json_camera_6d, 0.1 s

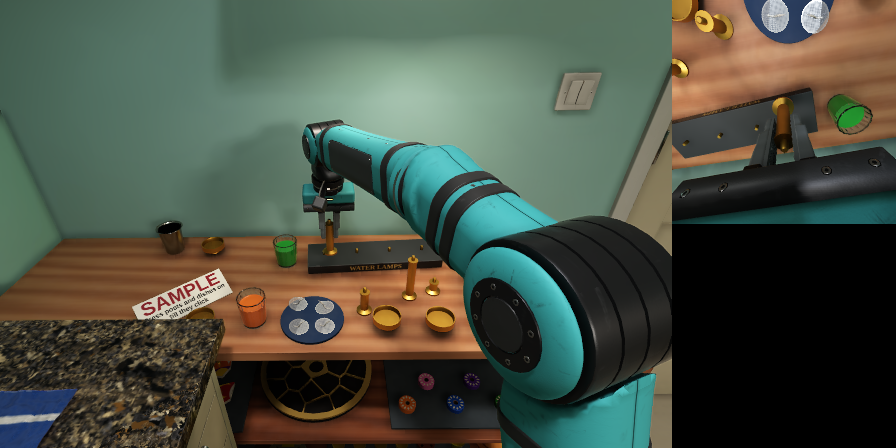R -15 19 888, 1 80 59, -100 4 -3, 18. Base. Camera 609, -2 -85 -53
{"arm": {"position": [-0.015, 0.019, 0.888], "rotation": [0.045, 0.592, -0.804, -0.999, 0.038, -0.028], "gripper": 0.018}, "base": [0.000, 0.000, 0.000]}

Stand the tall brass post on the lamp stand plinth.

{"arm": {"position": [0.031, -0.006, 0.917], "rotation": [0.057, 0.599, -0.799, -0.998, 0.044, -0.038], "gripper": 0.007}, "base": [0.000, 0.000, 0.000]}
